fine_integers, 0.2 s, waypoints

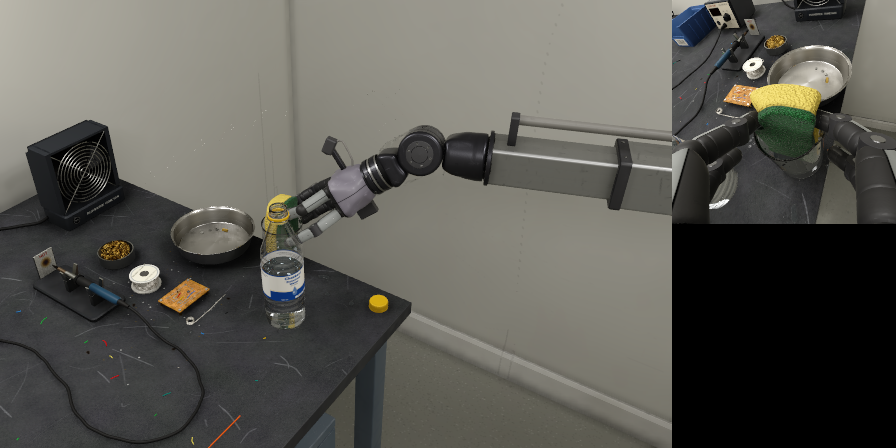R 442 918 104, 20 80 -56, 90 -37 -21, 39, tips 18 -26 147, 18 29 148, -18 49 146, -18 -49 147. Camera -490 1025 745, 81 -15 -57, -19 -98 0
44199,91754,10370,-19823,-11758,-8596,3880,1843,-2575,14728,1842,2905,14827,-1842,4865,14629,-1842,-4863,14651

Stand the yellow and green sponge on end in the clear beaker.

44196,91793,10314,-19837,-11767,-8589,6479,1850,-4338,14727,1842,4051,14742,-1842,4832,14630,-1842,-4855,14658
